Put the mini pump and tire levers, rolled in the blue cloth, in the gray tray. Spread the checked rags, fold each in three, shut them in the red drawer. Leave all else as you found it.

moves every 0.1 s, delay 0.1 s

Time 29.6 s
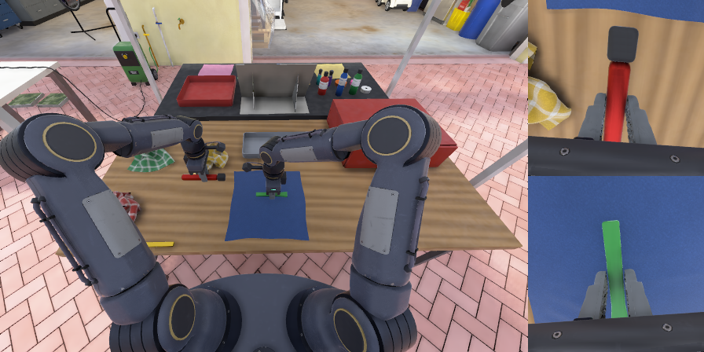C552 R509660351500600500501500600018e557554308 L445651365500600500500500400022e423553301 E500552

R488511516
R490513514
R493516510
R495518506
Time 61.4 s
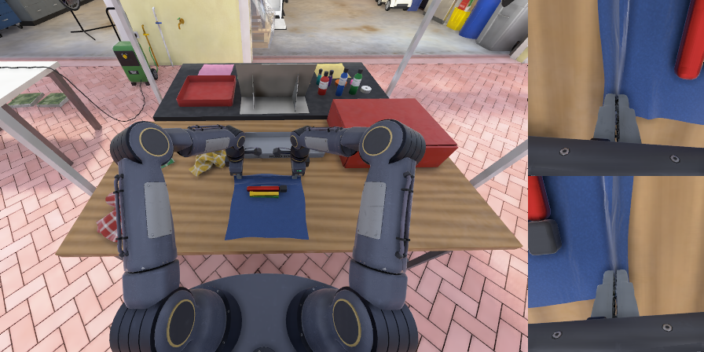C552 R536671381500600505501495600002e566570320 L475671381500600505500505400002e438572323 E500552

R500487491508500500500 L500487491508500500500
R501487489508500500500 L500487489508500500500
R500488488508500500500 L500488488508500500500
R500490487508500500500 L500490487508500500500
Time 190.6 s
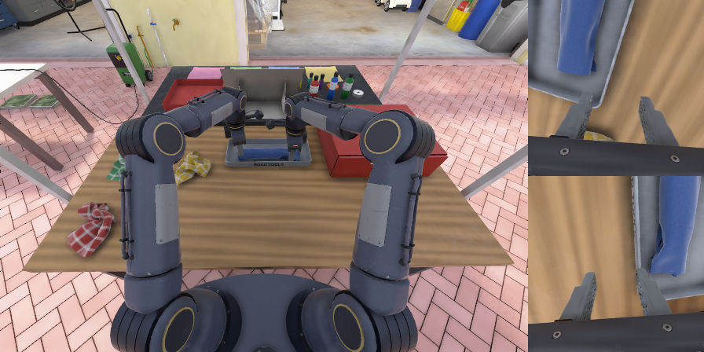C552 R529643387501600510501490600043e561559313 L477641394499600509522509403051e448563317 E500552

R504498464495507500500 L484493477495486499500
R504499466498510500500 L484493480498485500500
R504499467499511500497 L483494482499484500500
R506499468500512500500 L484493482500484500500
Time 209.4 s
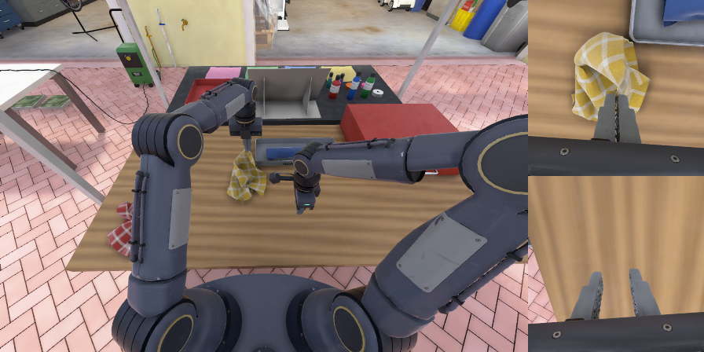C552 R529646328501600500500500600029e571539282 L487635387500600500600500498002e460560315 E500552

R483501494 L500514505501499500500
R491500496 L500507502500499500500
hold
hold
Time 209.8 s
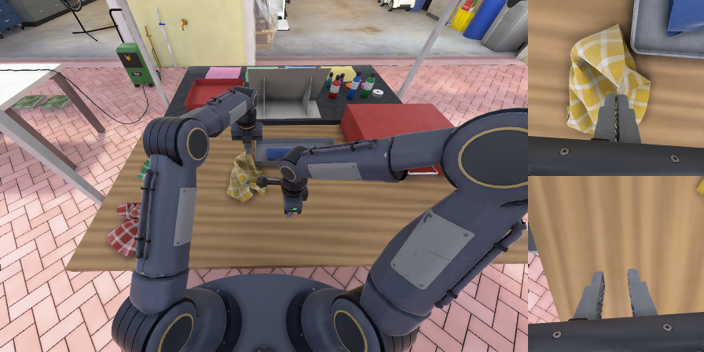C552 R522647325501600500500500600025e568539284 L487642389500600500600500499002e461564318 E500552

hold
hold
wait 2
R498500502500504500500 L497499499500498500500
R496500505500508500500 L493498499500496500500
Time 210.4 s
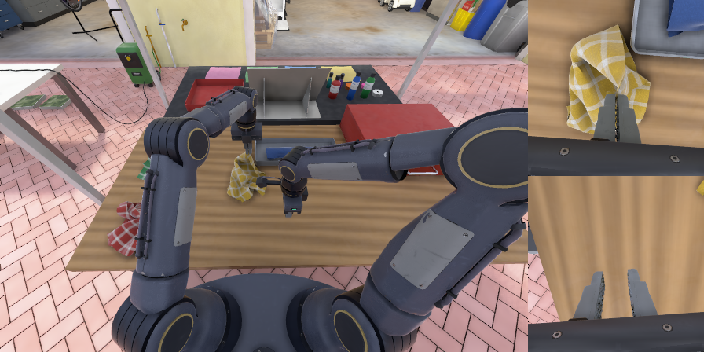C552 R522647325501600500500500600025e568539284 L487642389500600500600500500002e461564318 E500552

R494500509500512500500 L488498499500494500500
R493500511500515500500 L486498498501493500500
R493501513500517500500 L485498498501492500500
R492501513500517501500 L484498498500492500500
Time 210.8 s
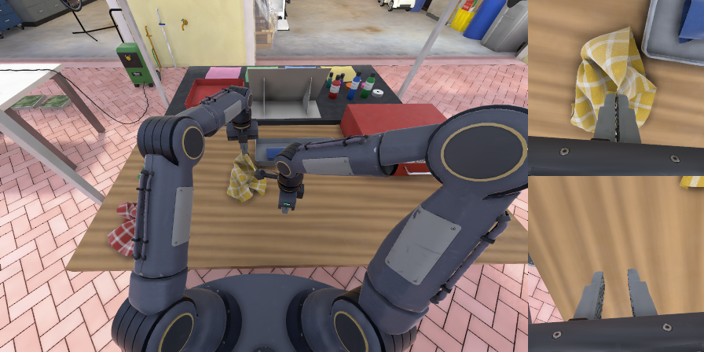C552 R519647330501600500519500598025e565540287 L482641389500600500600500508002e459563317 E500552

R492502514500516501500 L483498498500491500500
R492502514501517500497 L483498497500491500500
R491502514501517500500 L484498497500492500500
R491501514500516500500 L484498497500492500500
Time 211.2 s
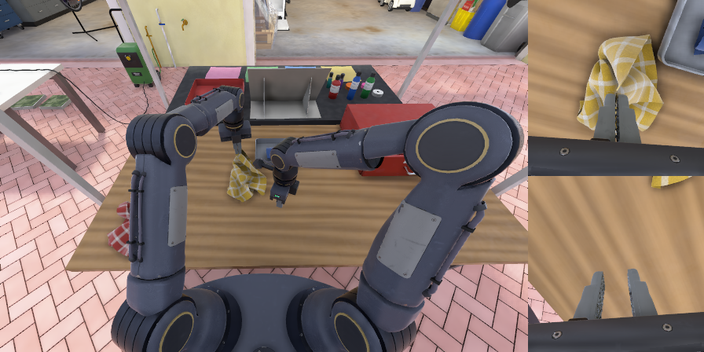C552 R516648336500600500542500591024e561542291 L475641389500600500598500521002e456561316 E500552

R491502514500516500500 L483498498500492500500
R491502514500516500500 L482498498500491500500
R491502514500516500500 L482499497500490500500
R491502515500517500500 L482498496500489500500
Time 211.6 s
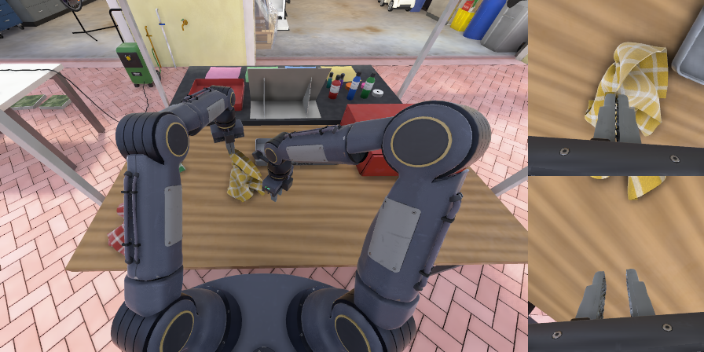C552 R512649342500600500561500579022e556544295 L468640388500600500595500532002e453559315 E500552

R491503516501517500500 L482498496500489500500
R490503516501517500500 L482498496500489500500
R490504516501516500500 L482498495500488500500
R489504517500517500500 L481498494500488501500
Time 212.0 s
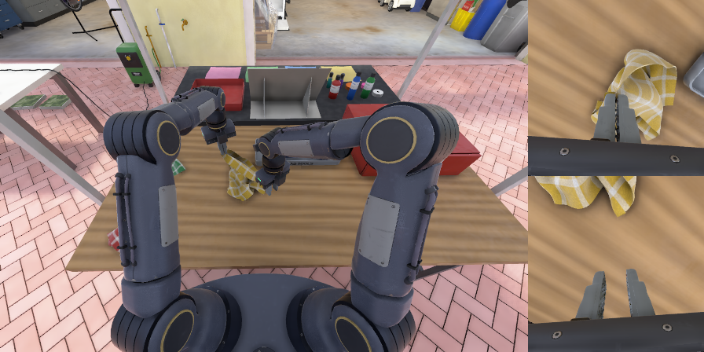C552 R509650349500600500579500561022e551546299 L461640387500600500588500547002e450557313 E500552

R489504517500517501500 L481498494500488501500
R489504517500516501500 L482498494500488500500
R490505517501516500500 L481497493500488500500
R490505517501516500500 L482498493500489500500
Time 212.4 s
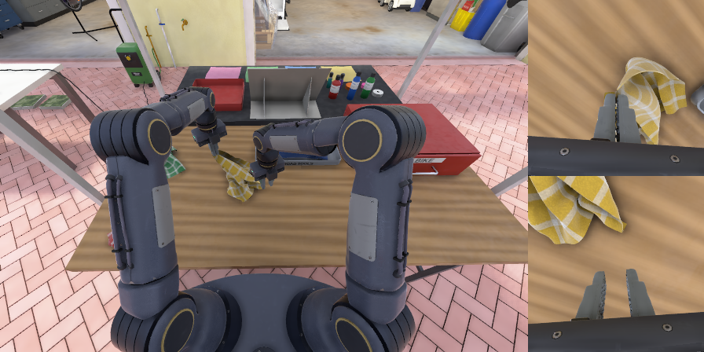C552 R504652356499600500591501541022e545550304 L453639385500600500579500561002e447555311 E500552

R491504514500513500500 L485498494500491500500
R494502510500509500500 L489499495500493500500
R497501504
hold
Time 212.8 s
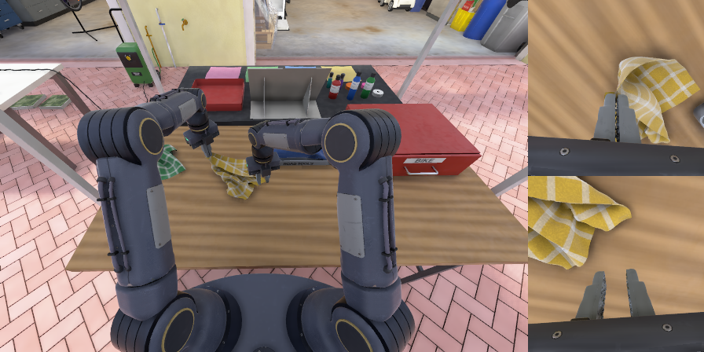C552 R501654362500600500597500526022e540554307 L447639383500600500571500570002e445554309 E500552

L500499499
L500499499
R501499499500501500500
hold
L501499499
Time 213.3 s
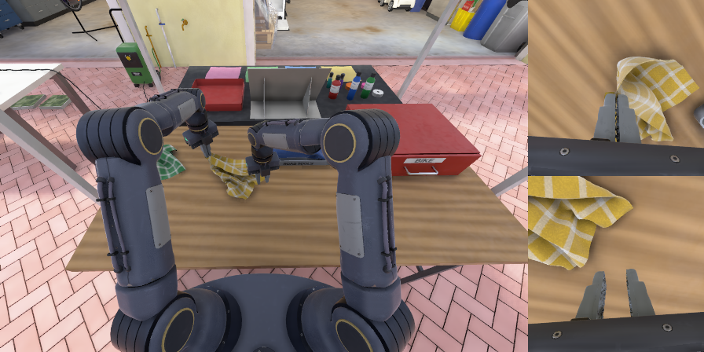C552 R501654362500600500597500525022e540554307 L447639383500600500571500570002e445554309 E500552

L502499499
hold
L501499499
hold
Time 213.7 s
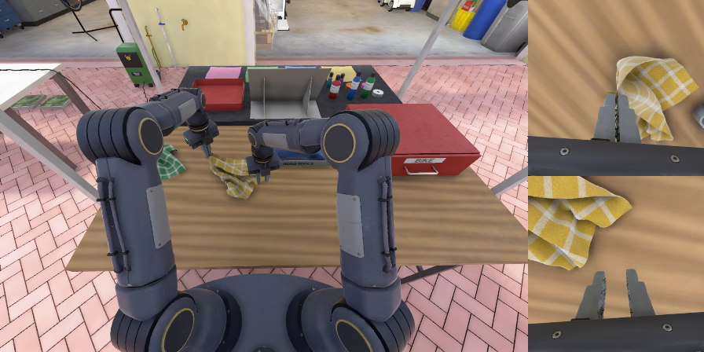C552 R501654362500600500597500525022e540554307 L448639383500600500571500570002e445554309 E500552

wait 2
R500500507500502500500
R500501516500504500500
R499504524500506500500
R498506527500508500500
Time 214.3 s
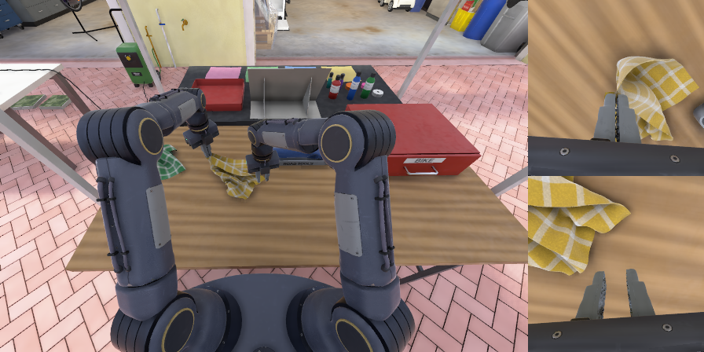C552 R501654365500600500598500522022e539556309 L448639383500600500571500570002e445554309 E500552

R498509525501509500500
R498512521501509500500
R497515517500508500500
R496517513500506500500
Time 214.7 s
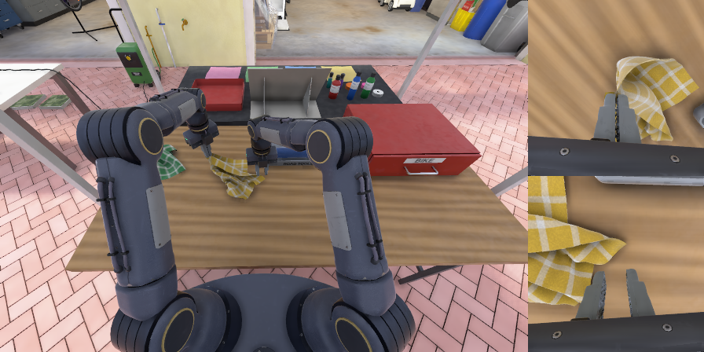C552 R500658375500600500599500510022e535563315 L448639383500600500571500570002e445554309 E500552

R497516508
R498513504
R499506501
hold
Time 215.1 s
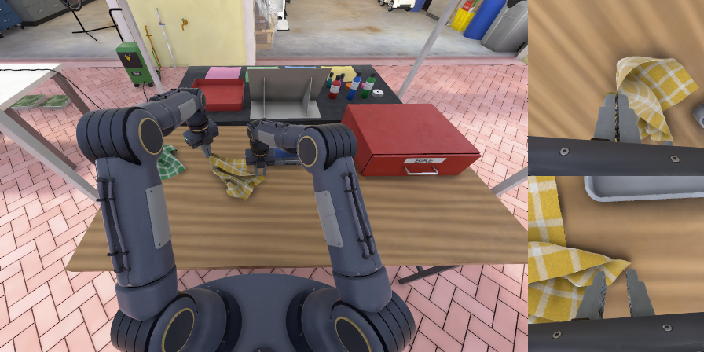C552 R499665380500600500600500505022e533570319 L448639383500600500571500570002e445554309 E500552

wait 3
R501500499
hold
hold
R501499499
hold
hold
R501507499
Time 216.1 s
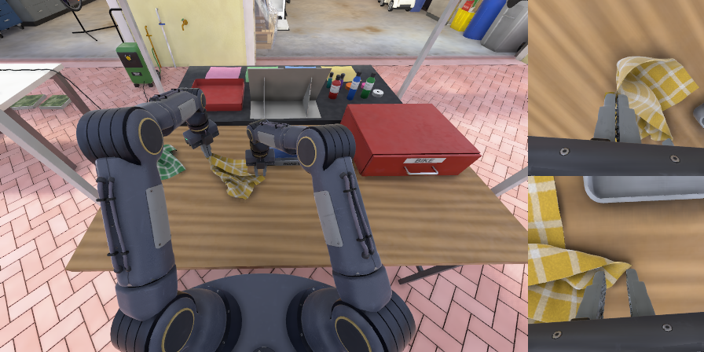C552 R499665380500600500600500505022e533570319 L448639383500600500571500570002e445554309 E500552

R501514499
R502519499500501501500
R502518499
R501511499
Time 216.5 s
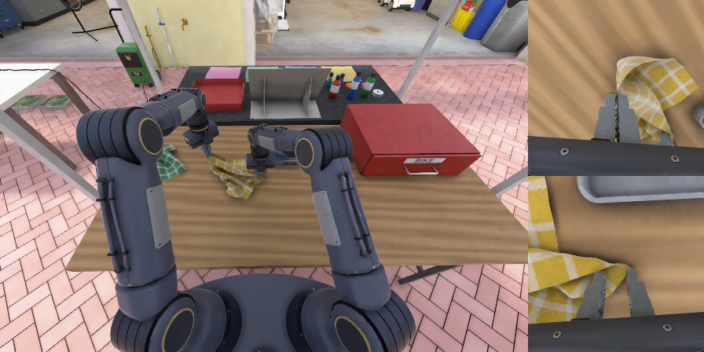C552 R499671380500600500600500504022e532572320 L448639383500600500571500570002e445554309 E500552

R500503499
hold
hold
hold
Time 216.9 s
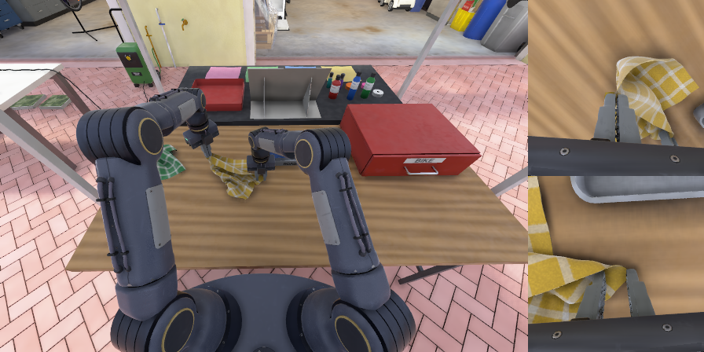C552 R499673380499600500600501504022e532573321 L448639383500600500571500570002e445554309 E500552

hold
R500501499
R500502499
R500503499
R501503499
hold
R501503499500500500492
